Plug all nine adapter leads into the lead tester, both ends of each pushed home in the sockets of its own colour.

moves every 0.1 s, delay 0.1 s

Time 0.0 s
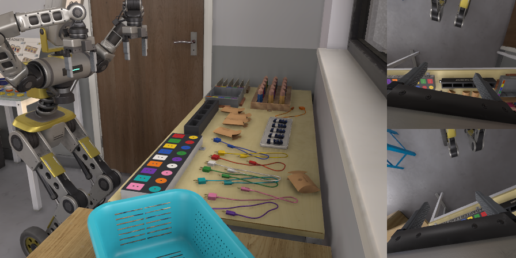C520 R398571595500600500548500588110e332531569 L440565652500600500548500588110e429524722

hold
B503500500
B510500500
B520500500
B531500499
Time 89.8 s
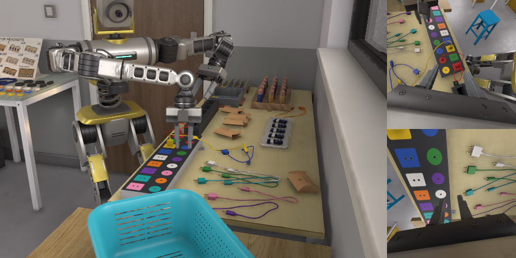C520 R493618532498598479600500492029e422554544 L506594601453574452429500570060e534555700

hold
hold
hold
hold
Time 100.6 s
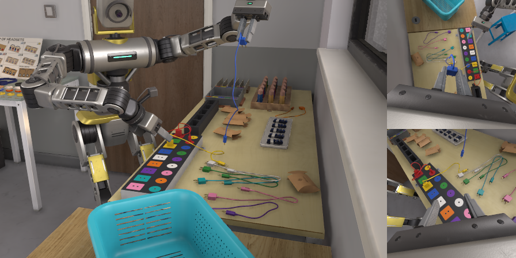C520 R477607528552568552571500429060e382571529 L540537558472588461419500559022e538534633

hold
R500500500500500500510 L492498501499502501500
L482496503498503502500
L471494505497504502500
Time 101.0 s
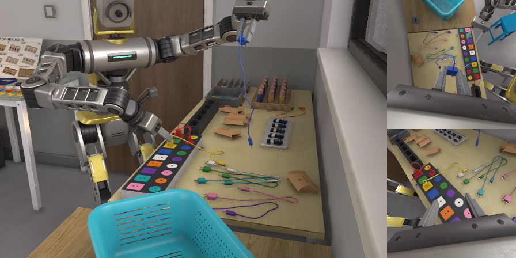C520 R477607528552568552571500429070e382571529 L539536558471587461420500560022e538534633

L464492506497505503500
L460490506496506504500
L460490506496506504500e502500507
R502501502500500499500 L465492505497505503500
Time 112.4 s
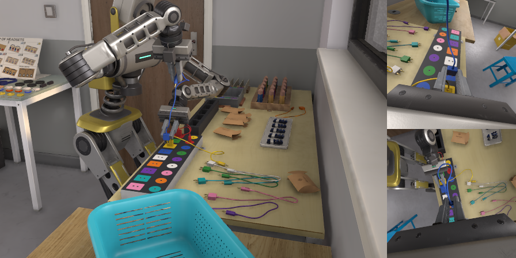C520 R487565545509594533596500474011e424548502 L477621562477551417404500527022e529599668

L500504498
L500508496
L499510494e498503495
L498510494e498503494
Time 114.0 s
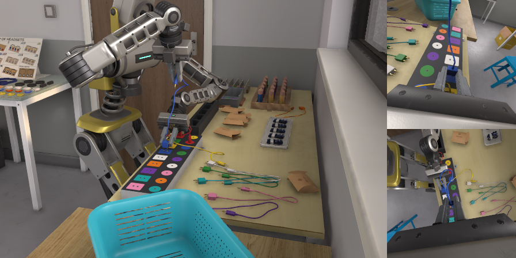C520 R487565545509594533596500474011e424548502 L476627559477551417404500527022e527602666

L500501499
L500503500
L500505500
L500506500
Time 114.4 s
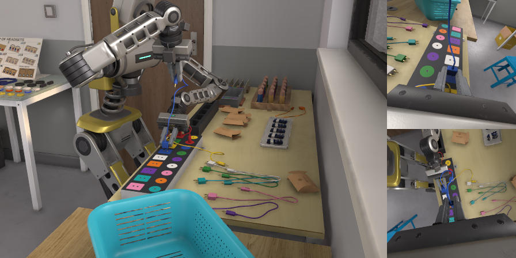C520 R487565545509594533596500474011e424548502 L476627559477550417404500527022e527602665

hold
hold
hold
L501506502
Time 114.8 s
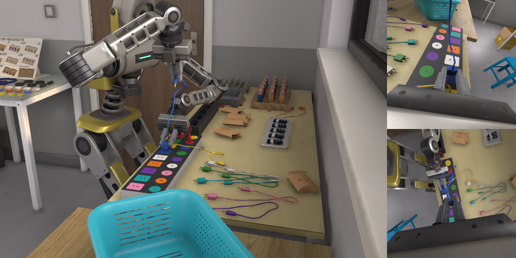C520 R487565545509594533596500474011e424548502 L476628558477550416404500527022e526603666

L501510502
L501513502
L501515502
L501516502
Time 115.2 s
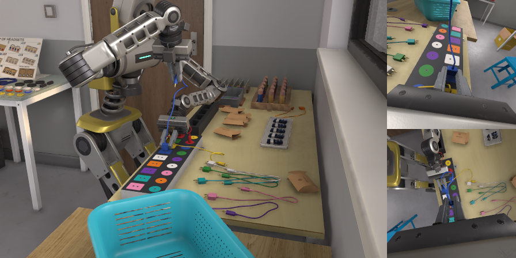C520 R487565545509594533596500474011e424548502 L476629558477548416404501527022e526604666

L501519502
hold
hold
hold
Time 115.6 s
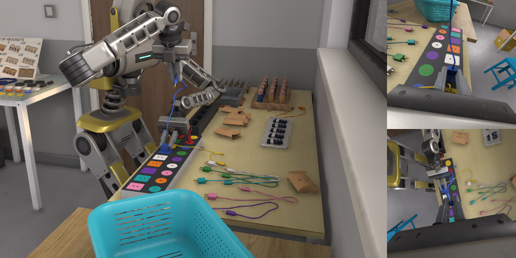C520 R487565545509594533596500474011e424548502 L476629558477547415404501527022e525605668

L501519502
hold
L501519502e496505500
L501520502e494507501
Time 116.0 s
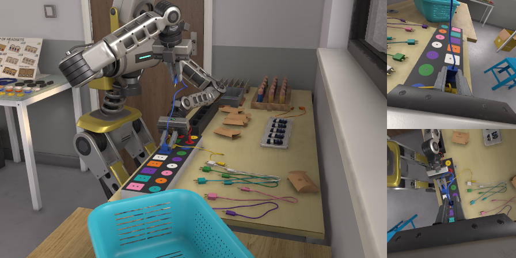C520 R487565545509594533596500474011e424548502 L476629558477547415404501527022e525605668

L501520502
L501520501
L501520501
hold
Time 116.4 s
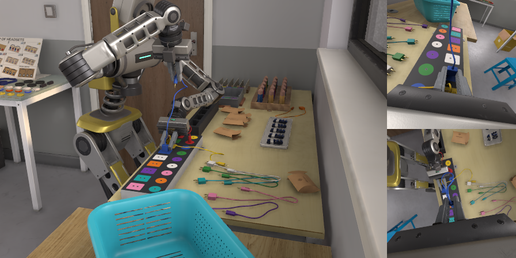C520 R487565545509594533596500474011e424548502 L476630558477547415404501527022e523607668

hold
hold
L501511501
L501505500
L501501500
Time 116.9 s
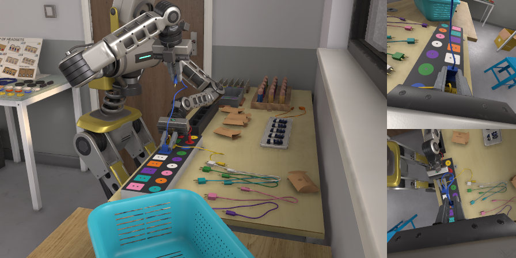C520 R487565545509594533596500474011e424548502 L476630558477548415404501527022e523607668

L501498500
L501497501
hold
hold
L501498501500500500511
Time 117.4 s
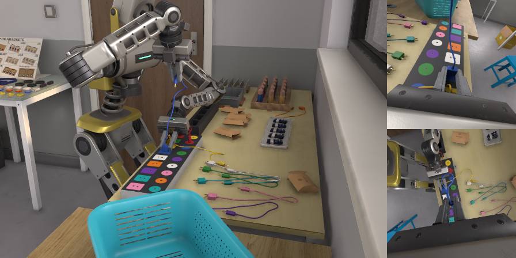C520 R487565545509594533596500474011e424548502 L476630558477551417404500527022e524606666

L501499501
hold
hold
hold
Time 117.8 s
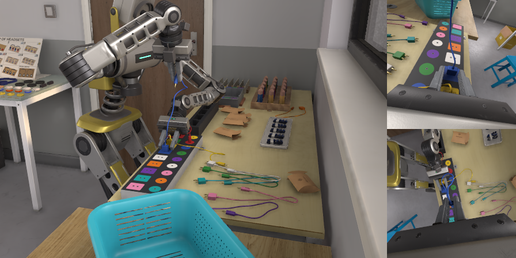C520 R487565545509594533596500474011e424548502 L476630559477551417404500526033e524606667

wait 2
R502502506 L501490506
R504504513499500500500 L504479514501500500500
R506506521e510496502 L507469524504500499500e518477511
R507508527e514495503 L509463533508500498500e523466511
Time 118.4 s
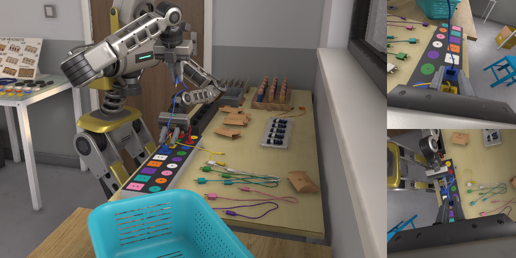C520 R488566547509594533596500474011e425548502 L477625561477551417404500526033e526604669

R509511535 L510462540515500496500e526455507
R511514541499500500500 L512464544521500495500e525446501
R513517548 L513466546523500494500e521442499
R514522552501500500500 L512467547524500493500
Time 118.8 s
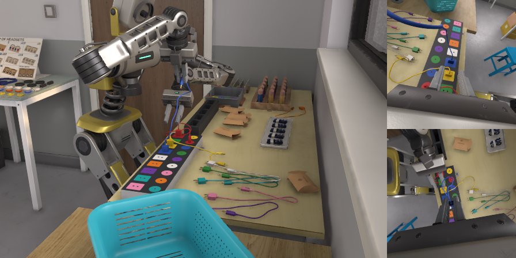C520 R492571562509594532596500474011e434546504 L481610577481568429403500526033e536586672

R512534546507500498500 L510471542521500494500
R508545532514500496500 L509476534518500495500
R502552506521500495500 L506483523513500497500
R496554484524500494500 L504489515509500498500
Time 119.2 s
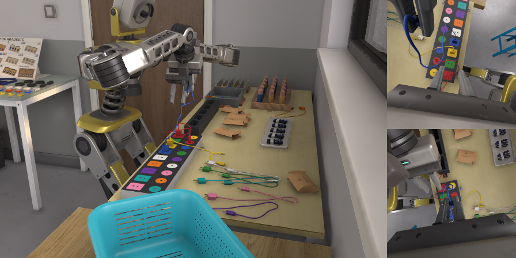C520 R497584581511591540597500474011e444553507 L486597595488587452403501526033e541565672

R493554474523500493500e438543487 L502495507
R493552475519500494500e449531495
R495546480512501496500
R496538486506501498500
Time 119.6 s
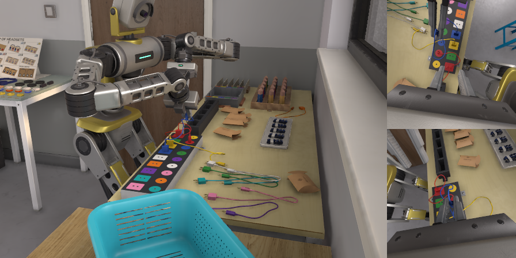C520 R495607573518572567597500474011e421571502 L487594599489591459403500526033e541561672

R498527492
R499518496
R500508498
hold
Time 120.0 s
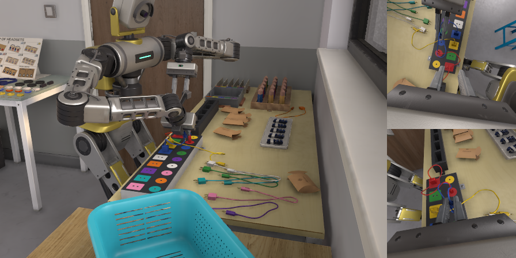C520 R494620568520568571596500473011e416576503 L487594599489591459403500526033e541561672

R500500500
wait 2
R500503501
R501506502
R501508502
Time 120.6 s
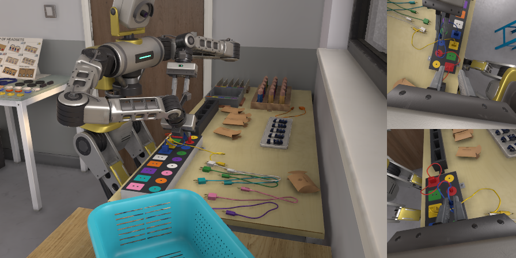C520 R494621568520568571596500473011e416577503 L487594599489591459403500526033e541561672

R500509502
R500509502
R501508502
R501507501
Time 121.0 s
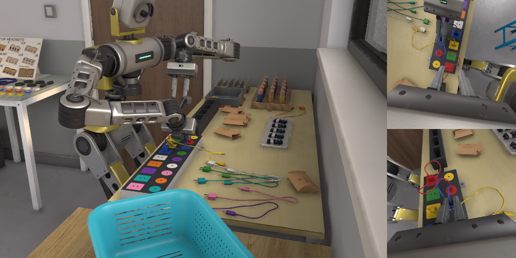C520 R494624569520568571596500473011e417578503 L487594599489591459403500526033e541561672

R500506501
R500505501
R500505500
hold
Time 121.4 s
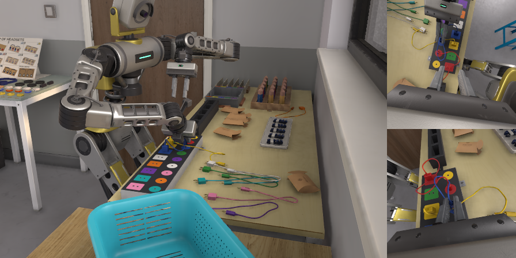C520 R494626570520568571596500473011e417579504 L487594599489591459403500526033e541561672

hold
R500507500
R500510499
R499512499
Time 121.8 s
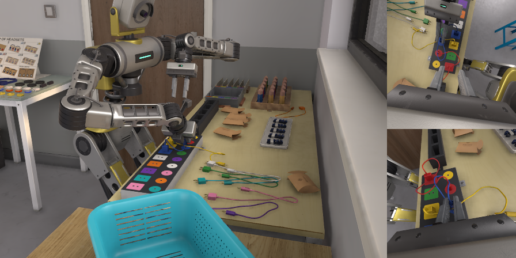C520 R494627570520568571596500473011e417579504 L487594599489591459403500526033e541561672

R500513499
R500516499499500501500
R500518499
R500519499
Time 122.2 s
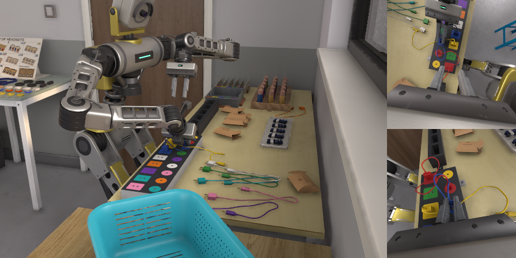C520 R494628570520566572596499474011e417580504 L486594599489591459403500526033e541561672

R500516499498500501500
hold
hold
R500509500
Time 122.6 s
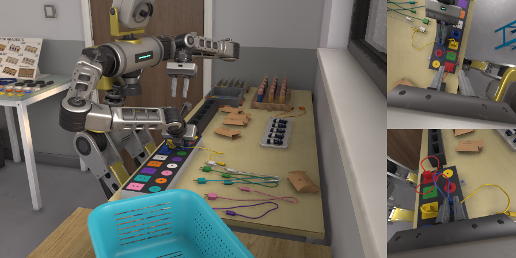C520 R494629570520566572597500474011e417581504 L486594599489591459403500526033e541561672

R500505501
R500501501
R500499501
R500498500
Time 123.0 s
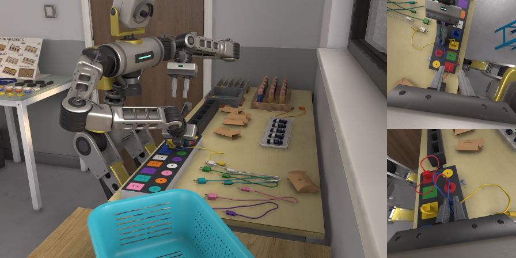C520 R494629570519567571597500474011e417580504 L487594599489591459403500526033e541561672

hold
hold
R500499500500500500511
hold
hold
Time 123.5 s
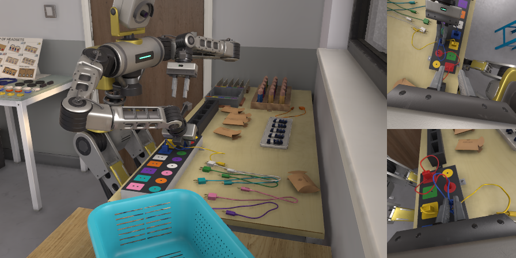C520 R494629570519568571596500474011e417580504 L487594599489591459403500526033e541561672

R500501500
hold
hold
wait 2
R498491494 L502503495502507499493
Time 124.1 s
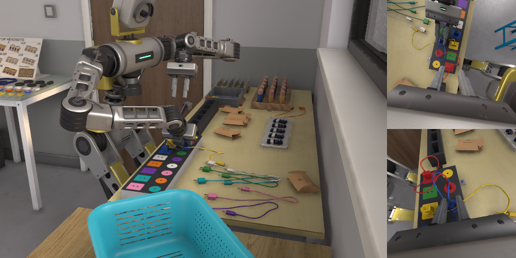C520 R494629570519568571596500474022e418580504 L487594599489591459403500526033e541561672

R497481487 L505507490505514498500
R497472476498502501500 L508511483508521497500
R499467467495504502515 L511514478510527495500
R503468458491507503500 L514516475510531493500
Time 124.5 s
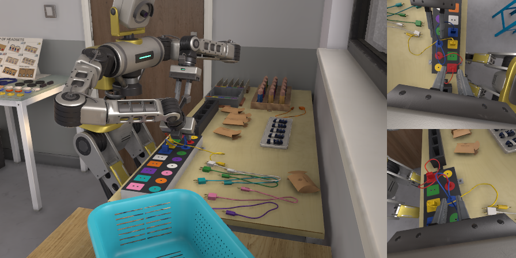C520 R493620562520569569596500472022e414577503 L489598594484594470412500548026e541562667

R507473453488509504500e495478496 L517516472509533492500
R508476451487511505500 L519517470508533491500
R509476451486512506500 L521518468507533489500
R509476451486512507500 L524519467505534489500
